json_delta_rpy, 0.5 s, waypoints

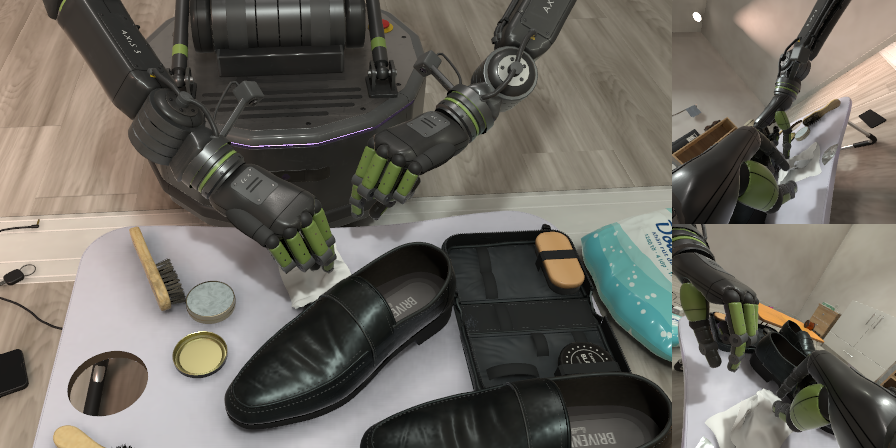R 577 36 303, 13 39 -91, 64 67 38, 0, tips 15 37 124, 16 56 125, 6 44 74, -10 40 66, -22 39 59. L 504 100 316, 28 -43 -86, -46 72 -52, 6, tips 15 -32 124, 15 -62 126, 6 -44 74, -10 -40 66, -22 -39 60. Camera 1152 13 883, -74 5 -67, 7 100 0

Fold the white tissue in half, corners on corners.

{"right": {"position": {"x": 4.0, "y": 2.1, "z": -15.3}, "rotation": {"roll": 3.2, "pitch": 1.7, "yaw": -3.1}, "thumb": {"thumb_x": 0.3, "thumb_y": -0.6, "thumb_z": -0.2}, "index": {"index_x": 0.1, "index_y": 0.2, "index_z": -0.1}, "middle": {"middle_x": -0.3, "middle_y": 0.0, "middle_z": -0.3}, "ring": {"ring_x": 0.0, "ring_y": 0.1, "ring_z": 0.5}, "little": {"little_x": 0.7, "little_y": 0.0, "little_z": 0.0}}, "left": {"position": {"x": 10.6, "y": -25.4, "z": 3.6}, "rotation": {"roll": -0.1, "pitch": 0.5, "yaw": -0.3}, "grip": 0.07, "thumb": {"thumb_x": 0.1, "thumb_y": -0.3, "thumb_z": 0.0}, "index": {"index_x": -0.3, "index_y": 0.1, "index_z": 0.0}, "middle": {"middle_x": 0.1, "middle_y": 0.3, "middle_z": 0.1}, "ring": {"ring_x": -0.1, "ring_y": -0.1, "ring_z": 0.2}, "little": {"little_x": 0.4, "little_y": 0.0, "little_z": -0.2}}}
